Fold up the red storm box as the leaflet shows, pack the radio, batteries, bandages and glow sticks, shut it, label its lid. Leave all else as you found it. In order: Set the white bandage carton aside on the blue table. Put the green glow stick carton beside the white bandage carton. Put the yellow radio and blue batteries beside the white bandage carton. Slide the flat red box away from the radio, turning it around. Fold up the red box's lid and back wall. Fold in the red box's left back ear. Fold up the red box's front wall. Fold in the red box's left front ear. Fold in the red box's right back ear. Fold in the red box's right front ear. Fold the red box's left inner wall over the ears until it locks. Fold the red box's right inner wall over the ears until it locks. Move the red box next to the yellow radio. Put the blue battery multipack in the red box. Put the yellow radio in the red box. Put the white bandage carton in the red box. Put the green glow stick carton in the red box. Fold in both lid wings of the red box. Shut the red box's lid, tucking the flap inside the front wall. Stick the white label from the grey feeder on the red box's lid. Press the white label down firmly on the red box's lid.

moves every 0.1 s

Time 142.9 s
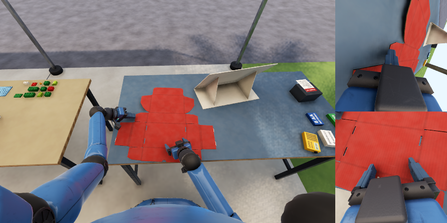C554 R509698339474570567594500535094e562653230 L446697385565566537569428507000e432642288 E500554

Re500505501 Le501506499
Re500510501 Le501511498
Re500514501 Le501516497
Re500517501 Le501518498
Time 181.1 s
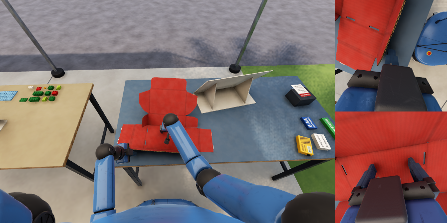C554 R503712365501597526600501495094e537647279 L452709329534589530516526405000e448654234 E500554

L494498528492490497500
L499496525489487496500
L506495524487487496500
L512495523487486497500
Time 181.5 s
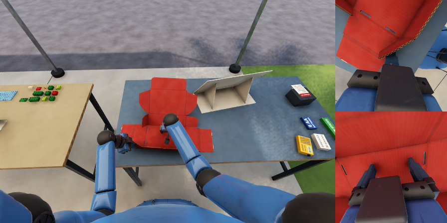C554 R504712365501597526600501495094e537647278 L451707340535591522533509406000e445654249 E500554

L517497520488486497500
L521498517488486497500
L525500511488486498500
L528501505488486499500
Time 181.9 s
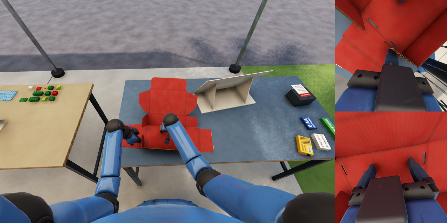C554 R504712365501597526600501495094e537647278 L460706346535593512553491415000e445653260 E500554

L529502499487485499500
L527503493488485499500
L521505491490487499500
L513505494492488499500
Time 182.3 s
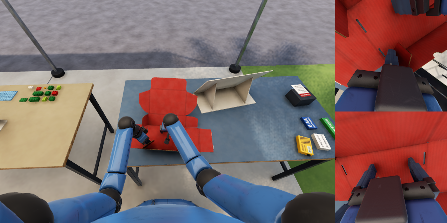C554 R503712365501597526600501495094e537647278 L472707344534594503569477432000e446653262 E500554

L496500506497490500500
L480496517502492501500
L474497520503490502500
L476499518501488503500
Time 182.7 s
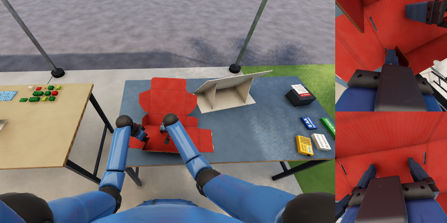C554 R503712365501597526600501495094e537647278 L466706348532594508579478443000e446652264 E500554

L477500517500487504500
L479500516499487505500
L487501510499492503500
hold
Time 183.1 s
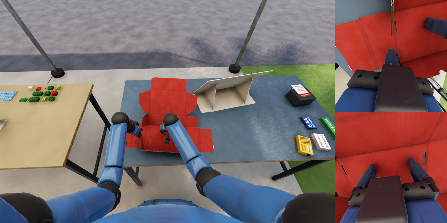C554 R503712365501597525600501495094e537647278 L457706354525596512589482458000e445652267 E500554

hold
hold
hold
R502498496499499500460 L489500505500493504540
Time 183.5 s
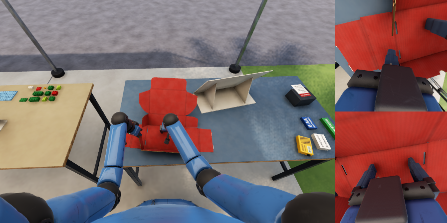C554 R503712365501597526600501495094e537647278 L457706354525596512589482458000e445652267 E500554

R503485495499499500460 L478500508499487507540
R507479497500499501460 L474500508499485508540
R515484494500500503500 L473500506499485508540
R531492489500501507460 L474502505499485508540
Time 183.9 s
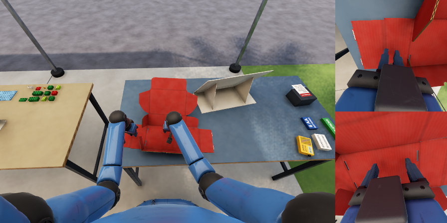C554 R507706361499597524600503496070e540649273 L447706356511598514597492478025e444651268 E500554

R544497487501501511460 L476505505499486508540
R550500486501502512460 L484510504499491506540
R550501489501502513460 L493514502499496503540
R548501498501501515460 L498517501
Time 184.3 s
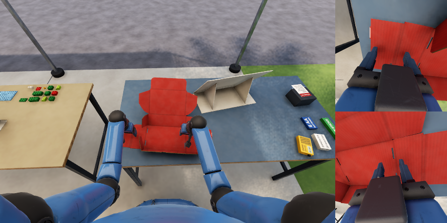C554 R528705356481595526598521493037e550653262 L439710358501599513600500492082e443651270 E500554

R545501507501500516463 L499517500
R542501515501500517500 L500511500
R539502522501501518500
R533503528501501517500 L500508500500500500500
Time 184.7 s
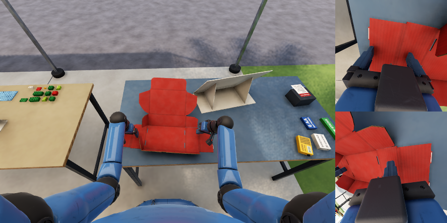C554 R547705363457586528588547494000e557652268 L439712360501599514600500492093e443650272 E500554

R527504533502501515500
R517505540503502513500
R507506546504502512500
R500506544504502509500
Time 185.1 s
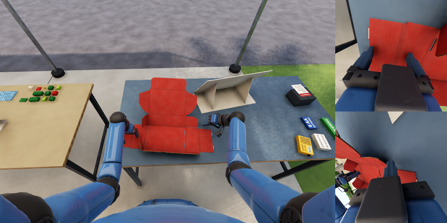C554 R555707379440573533576565495000e566643287 L439712359501599514600500492093e443650272 E500554

R495506539503503507500
R485505529502502505500
R476505516
R471505507499500501500
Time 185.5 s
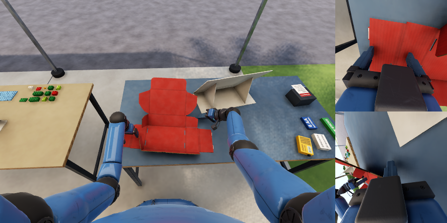C554 R549708391435566537570571495000e568634301 L439712359501599514600500492093e443650271 E500554

R471504504
R480503503
hold
hold
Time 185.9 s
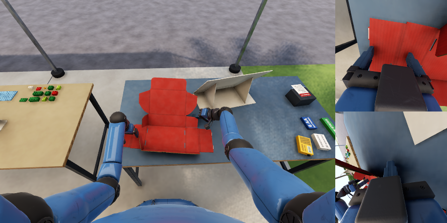C554 R541709393435566536570572495000e565634302 L439712359501599514600500492093e444650272 E500554

R500501501
hold
R499501497
R498501485500499501500
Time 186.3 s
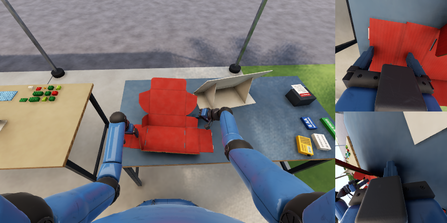C554 R541709392435566536570572495000e564635301 L439712359501599514600500492093e443650272 E500554

R498500474
R498499470500500500500
R497497472501501499500
R495494476503503500500
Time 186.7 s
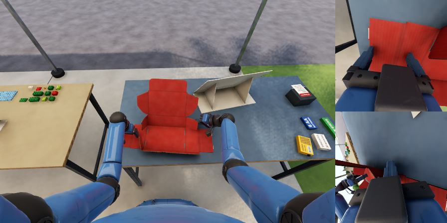C554 R541708380435566537570572495000e562645284 L439712359501599514600500492093e443650272 E500554

R492492479504505499500
R485492481505505495500
R478494484504504492500
R473497489504503491500
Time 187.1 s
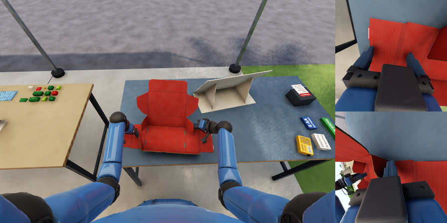C554 R535705371442567546574567495000e556652267 L439712359501599514600500492093e443650272 E500554

R471500495504503491500
R470503500504504490500
R471505505504503490500
R473507508502501491500
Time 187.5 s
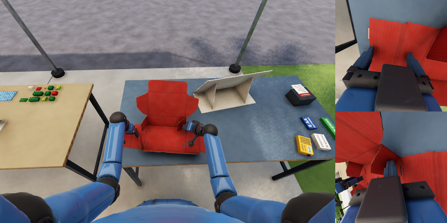C554 R522705370456572553583555494000e552653260 L439712359501599514600500492093e443650272 E500554

R481507504500500494500
R499501488499498499500
R515496473498495501500
R522498464497491497500
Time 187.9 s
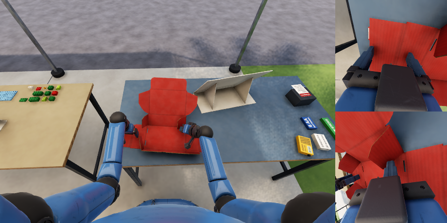C554 R521705365457575551586552497000e552654256 L439712359501599514600500492093e444650271 E500554

R523501461497488492500
R523503463497487490500
R526503467498487490500
R532503473498487490500
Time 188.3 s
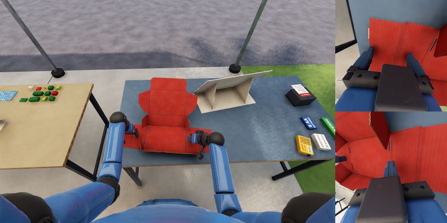C554 R532706348459581541591540512000e553654245 L439712359501599514600500492093e443650272 E500554

R536504477498487490500
R537503479499487490500
R534503478500487490500
R526503474501489491500
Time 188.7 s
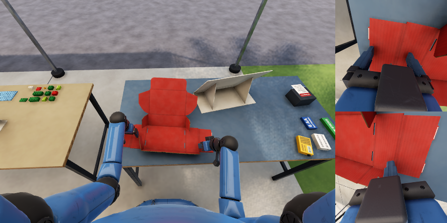C554 R547707338464587533592527529000e552654240 L439712359501599514600500492093e443650272 E500554

R516503469502491493500
R505503464502493494500
R494503464503495495500
R483503475502497497500
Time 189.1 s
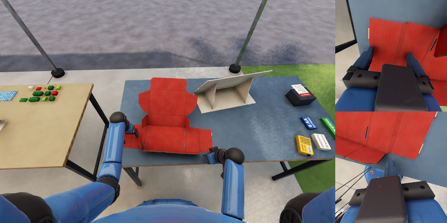C554 R550708322469589533590517540000e548652226 L439712359501599514600500492093e443650272 E500554

R475502487501498498500
R469502496
R469503503
R478502511
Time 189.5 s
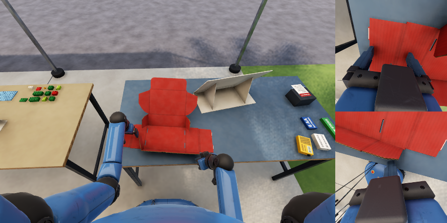C554 R538709319470589533590515542000e552651220 L439712359501599514600500492093e443650272 E500554

R489501518499501501500
R501500523497504502500
R506498527495505503500
R503496529492506503500
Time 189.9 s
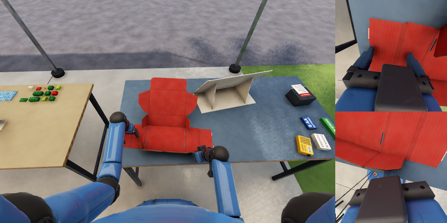C554 R537708328469590531591519537000e553653230 L439712359501599514600500492093e443650272 E500554

R497495529490506503500
R489495527490505502500
R482496523491505502500
R476498518492505502500
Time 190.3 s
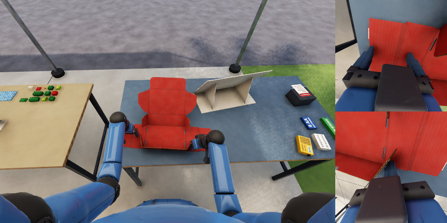C554 R532706338468592520593527526000e553654247 L439712359501599514600500493093e443650272 E500554

R472500512492505502500
R470502506490506502500
R470504501490506502500
R473505496492506502500
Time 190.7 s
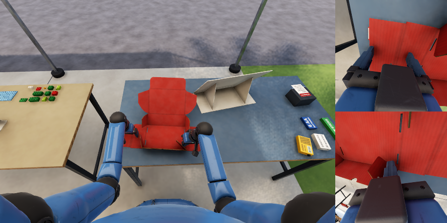C554 R520707341467594510594532514000e551654257 L439712359501599514600500493093e443650272 E500554

R484504495494506501500
R507499505500505499500
R527495516504503497500
R538495519505502494500
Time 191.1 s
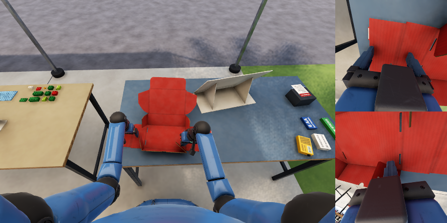C554 R522706343469594511595531507000e551654258 L439712359501599514600500493093e444650272 E500554

R540493517504500492500
R534488511504495493500
R526485506504489495500
R521484502504486496500
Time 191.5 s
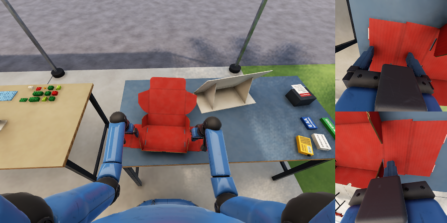C554 R537701348476596515596521516000e552653259 L439712359501599514600500493093e443650272 E500554

R518483501503486496500
R516485500503486497500
R513487501502488497500
R507493501501494498500
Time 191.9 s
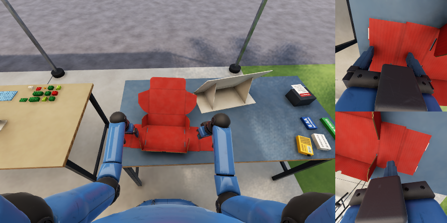C554 R544694348478596516592515536000e553653260 L439712359501599514600500493093e443650272 E500554

hold
hold
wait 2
R499501502
hold
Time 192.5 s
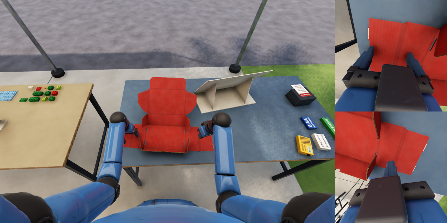C554 R545694348478596516592515537000e554653260 L439712359501599514600500493093e443650272 E500554

R499501502
hold
hold
R499494504501492499540 L499495498500501500460
R500487506503484497540 L497483498499501500460
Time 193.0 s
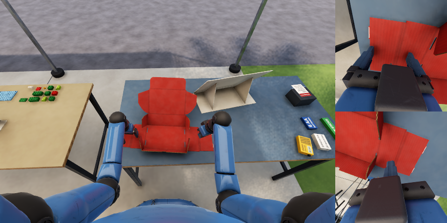C554 R545692348478596515588513545000e554653261 L439710358501599514600500493093e444651270 E500554

R500484506504482497540 L489483501498501500460
R500485505504482497540 L480492502496501500500
R499487504503481497540 L477499502495501501460
R497488505503481497540 L478502503496502501460
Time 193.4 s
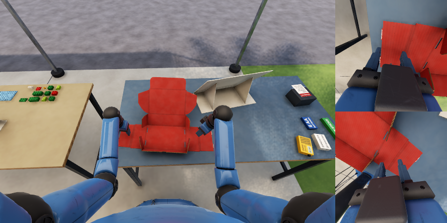C554 R545686351478597514572506569045e554652265 L431707359501600508600500491053e441649275 E500554

R495491505504482497540 L478505503496501501460
R492494504504482497540 L478506502495501500460
R489496502504482497528 L480505502496501500460
R488499501504482497500 L483504501497501501462
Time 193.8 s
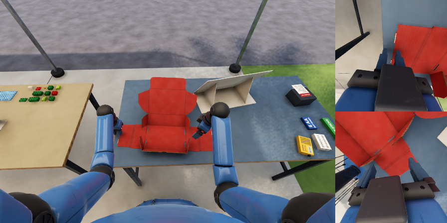C554 R541684352479597515551498586094e553652267 L421710360500600502599500490017e438647280 E500554

R486501501504482497500 L490502501498500501500
R484503501503482497500 L497500500
R484504501503482497500
R484504501504482497500 L500500500
